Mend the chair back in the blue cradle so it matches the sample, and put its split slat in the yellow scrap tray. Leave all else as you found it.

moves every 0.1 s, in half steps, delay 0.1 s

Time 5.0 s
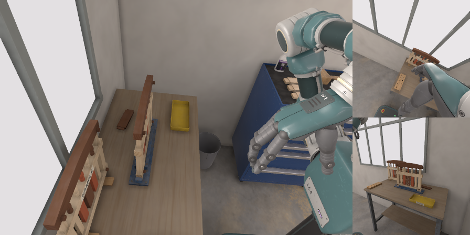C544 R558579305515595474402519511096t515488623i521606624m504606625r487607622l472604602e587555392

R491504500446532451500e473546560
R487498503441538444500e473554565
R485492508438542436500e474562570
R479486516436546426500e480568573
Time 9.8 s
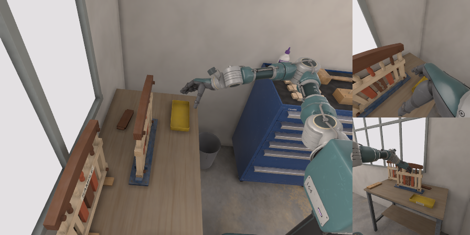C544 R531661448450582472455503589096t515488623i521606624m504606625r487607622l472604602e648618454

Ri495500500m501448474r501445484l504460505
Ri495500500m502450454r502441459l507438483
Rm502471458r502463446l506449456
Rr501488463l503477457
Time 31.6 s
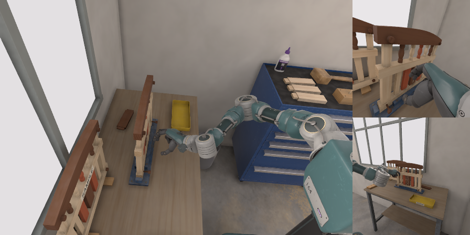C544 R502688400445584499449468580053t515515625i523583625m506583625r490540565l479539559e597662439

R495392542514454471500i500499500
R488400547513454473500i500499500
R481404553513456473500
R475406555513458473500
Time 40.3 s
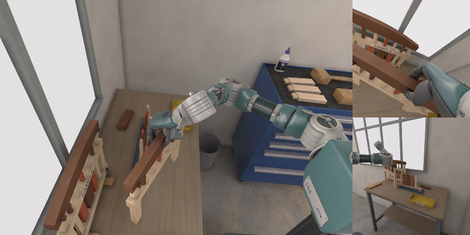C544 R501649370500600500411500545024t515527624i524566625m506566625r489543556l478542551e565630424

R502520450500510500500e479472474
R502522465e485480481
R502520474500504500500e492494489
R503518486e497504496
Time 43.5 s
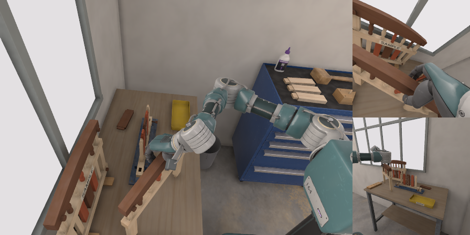C544 R502660359500600500415500552046t515516624i524577625m506577625r490541564l478540557e560627418

Rl501499502
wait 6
R504494497t500496500i500505500m500505500
R504488497
R502476496
R501464498
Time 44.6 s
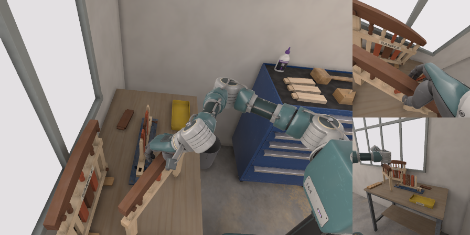C544 R502660359500600500415500552053t515513624i524581626m506581625r490540566l479539559e560627418

R501452498
R504448497e505434503
R504452497e509422504
R503458499
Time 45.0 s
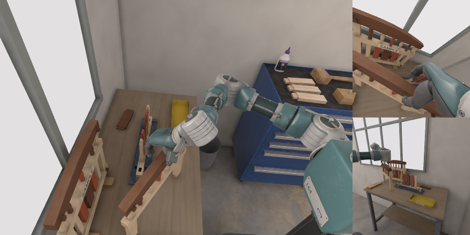C544 R502651358500600500415500552055t515512624i524582625m506582625r490540566l479539559e560620418

R504476497
R501488498
R501496498
hold
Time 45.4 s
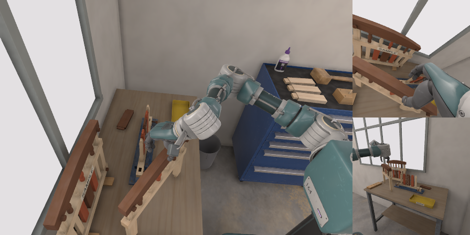C544 R502646359500600500415500552055t515512624i524582625m506582625r490540566l479539559e561613418

hold
Ri499501500m500499500
Rt500494501i498507501m499490497
Rt500486501i495515501m499471480
Rt500480499i494519499m500465461
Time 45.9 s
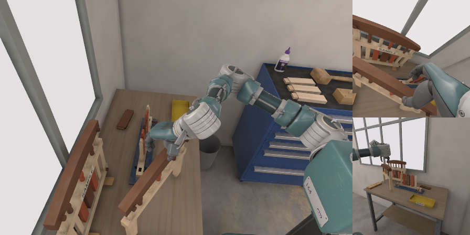C544 R502646359500600500415500552056t515510625i523584626m506579625r490540566l479539559e561613418

Rt500482498i494515497m501476457
hold
Ri498503499
Ri499502499m500499496
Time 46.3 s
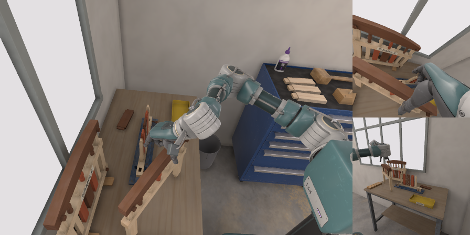C544 R502646359500600500415500552070t515488623i516604625m506544579r490540566l479539559e561613418

hold
B501498500
Rm500500499 B502494500
B504488500
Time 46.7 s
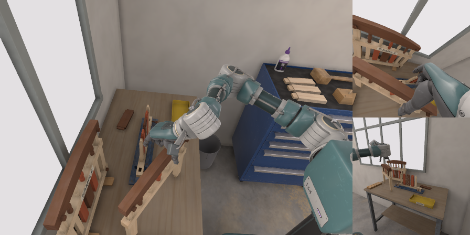C544 R502646359500600500415500552071t515488623i515605624m506543575r490540566l479539559e561613418

B506482500
B508475500
B509469500
B511464500
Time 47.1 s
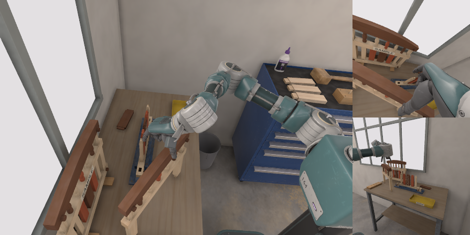C544 R500646365500600500415500552072t515488623i515605624m506543574r490540566l479539559e559613425

B513459499
B515455499
B516451499
B516448500
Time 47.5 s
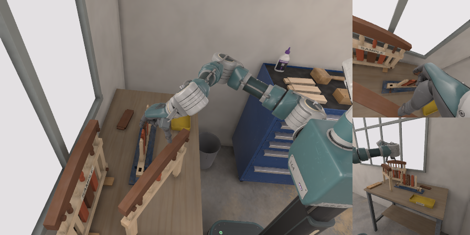C544 R495646382500600500415500552072t515488623i515605624m506543574r490540566l479539559e555613441

B517445500
B518443500
B518442499
B518442499
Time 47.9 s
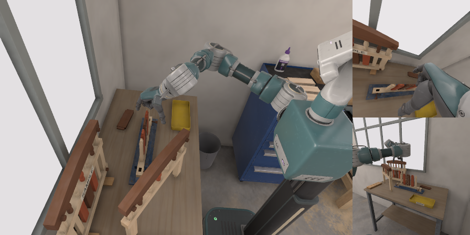C544 R489646404500600500415500552072t515488623i515605624m506543574r490540566l479539559e548613463

B518442500
B518443500
B517444500
B517447499
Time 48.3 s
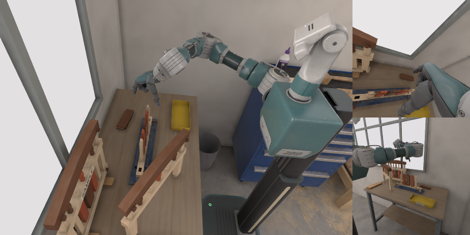C544 R483646425500600500415500553072t515488623i515605624m506543574r490540566l479539559e542613487

B516450500
B515454500
B513458500
B511463500
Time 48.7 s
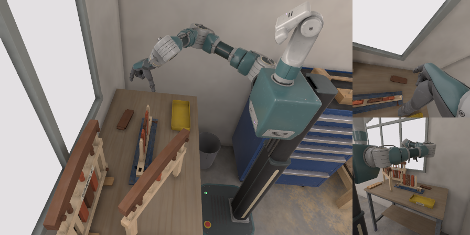C544 R476646449500600500415500553072t515488623i515605624m506543574r490540566l479539559e536613507

B510469500
B508475500
B506481499
B504486500
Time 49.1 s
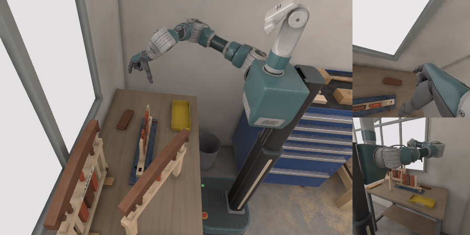C544 R473646462500600499415500553072t515488623i515605624m506543574r490540566l479539559e532613521

hold
hold
hold
hold
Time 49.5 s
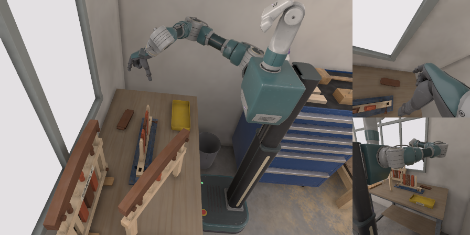C544 R472646466500600499415500553072t515488623i515605624m506543574r490540566l479539559e531613525

hold
hold
hold
hold
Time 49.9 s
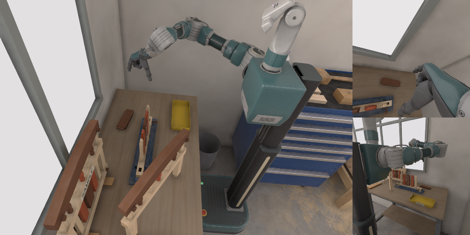C544 R472646466500600500415500553072t515488623i515605624m506543574r490540566l479539559e532613525

hold
hold
R505506489500496500500t500505501i500496501
R507518477500492500500t500512502i500487502
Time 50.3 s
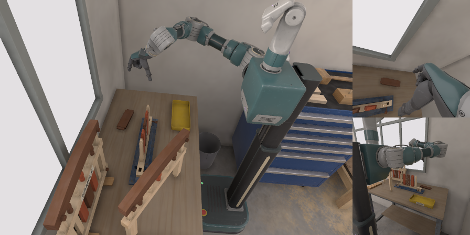C544 R472646466500600500415500553072t515488623i515605624m506543574r490540566l479539559e531613525

R512534457500484500500t500517501i500483501
R516548441500476500500t500514501i500486501
R522560424502470501500t500511500i500488500
R522568415502466501500t500512500i500488500
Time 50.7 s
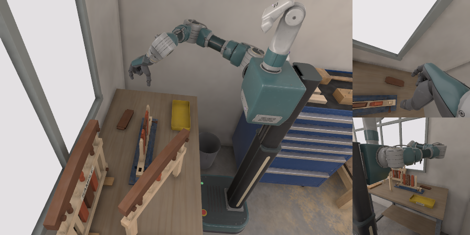C544 R474652459500600500410500544047t515504625i515589625m506543574r490540566l479539559e530616523

R525572410500464500500t500513500i500489500e480530468
R524574411500464500500t500510500i500495500
R523570418499466502500t500502500i500495500
R519570429500470500500t500502500
